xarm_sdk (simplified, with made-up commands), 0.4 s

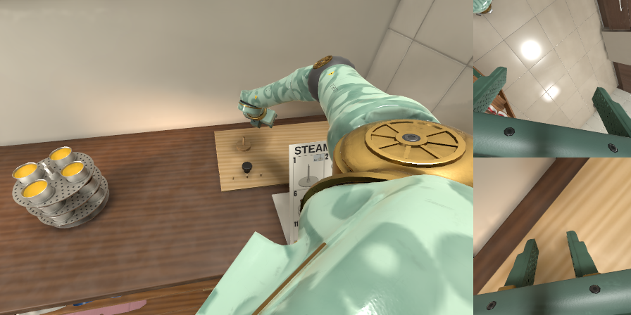R 420 -712 77, 4 -62 -78, -100 -8 1, 38. L 349 208 328, -19 48 -86, 4 88 48, 110. Base. Head -53 46. Camera 86 -66 614, 42 -56 -72, -80 -60 0
right.set_servo_cartesian([419.7, -711.8, 76.7, 179.1, -38.4, -85.0])
right.set_gripper_position(290)
left.set_servo_cartesian([348.8, 207.6, 328.3, 150.8, -10.7, -176.7])
left.set_gripper_position(850)
base.move(0.0, 0.0, 0.0)
head.move(-53.5, 45.7)

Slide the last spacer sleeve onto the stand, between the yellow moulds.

right.set_servo_cartesian([420.5, -711.4, 76.4, 179.1, -38.4, -85.0])
left.set_servo_cartesian([349.6, 208.1, 327.9, 150.8, -10.8, -176.7])
base.move(-30.3, -27.5, -3.1)
